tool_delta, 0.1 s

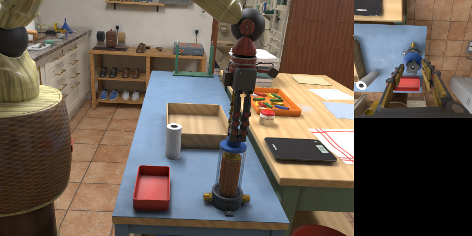R 179 354 817, 1 100 0, 8 0 -100, 54. Base. Camera 597, 2 37 93, 100 -5 0

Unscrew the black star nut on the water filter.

R500500500500500500476
